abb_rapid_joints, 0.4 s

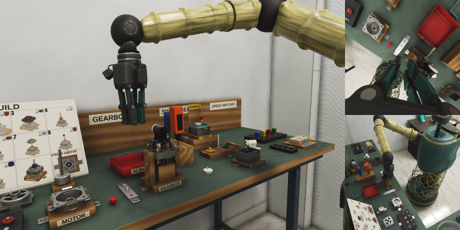R joints 124 24 69 103 120 79 60, 671 31 224, -3 0 -100, 16 -99 -1, 18. Torso joints 509. Base. Camera 156 366 315, 72 -68 -14, -69 -72 -3
MoveAbsJ [123.6,24.2,68.6,102.8,120.5,78.6,60.2], vmax, fine, tool0;
g_MoveTo 17.7;
Set_torso [509.0];
Set_base [0.0,0.0,0.0];

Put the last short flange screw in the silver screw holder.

MoveAbsJ [121.3,32.9,72.9,107.0,115.8,84.2,24.8], vmax, fine, tool0;
Set_torso [510.0];
